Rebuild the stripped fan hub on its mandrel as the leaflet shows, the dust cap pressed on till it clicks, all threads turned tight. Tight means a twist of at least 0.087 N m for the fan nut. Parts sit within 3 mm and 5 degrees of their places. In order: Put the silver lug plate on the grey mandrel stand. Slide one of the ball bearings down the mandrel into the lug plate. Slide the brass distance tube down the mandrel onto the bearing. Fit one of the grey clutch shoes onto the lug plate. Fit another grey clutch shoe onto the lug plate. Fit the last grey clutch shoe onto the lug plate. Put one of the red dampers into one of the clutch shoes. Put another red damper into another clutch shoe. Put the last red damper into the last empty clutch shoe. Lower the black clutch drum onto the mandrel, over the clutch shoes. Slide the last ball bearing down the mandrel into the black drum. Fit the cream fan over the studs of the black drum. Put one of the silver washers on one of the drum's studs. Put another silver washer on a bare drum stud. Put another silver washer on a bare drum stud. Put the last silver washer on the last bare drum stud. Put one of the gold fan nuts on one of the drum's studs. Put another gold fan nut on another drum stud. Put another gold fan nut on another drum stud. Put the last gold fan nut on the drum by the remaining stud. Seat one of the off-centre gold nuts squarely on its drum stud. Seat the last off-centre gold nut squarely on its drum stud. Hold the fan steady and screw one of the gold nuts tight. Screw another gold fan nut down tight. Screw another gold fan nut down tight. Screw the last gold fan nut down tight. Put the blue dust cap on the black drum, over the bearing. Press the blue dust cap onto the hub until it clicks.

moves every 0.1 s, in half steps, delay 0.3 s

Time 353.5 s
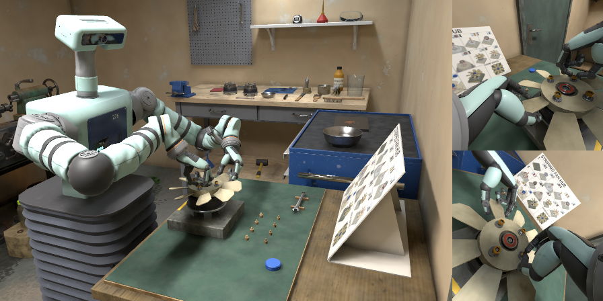C520 R478616494499600501596501473001t515529590i515548592m506537553e428575429 L496620517454576455430500572020t513484605i513438606m505464561e474617616

hold
hold
R497496501500486500500t501505498i501495498
R496496502500466500500t500502499i500498499
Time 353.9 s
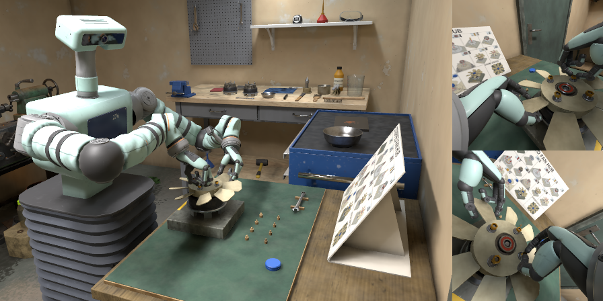C520 R478616494500600500591500458001t515529590i515547592m506537553e432570433 L496620517454576455430500572020t513484605i513438606m505464561e474617616

R496498502500434500500t500499500i500501500
R497498501500406500500t500498500i500501500
R496500500500396500500t500497500i500502500
R498500499500394500500t500497500i500503500
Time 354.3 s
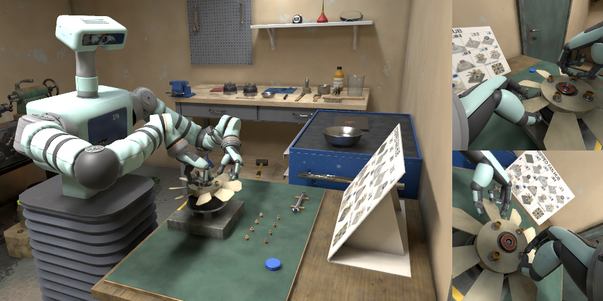C520 R478616495499600500597501477001t515529590i515548593m506537553e430573431 L496620517454576455430500572020t513484605i513438606m505464561e474618616

R500498500500394500500e471534487
R500498500501394498500i500502499
R499498502503392499500t500501500m500499504
R499498502502394501500t500501500m500500505e533516530
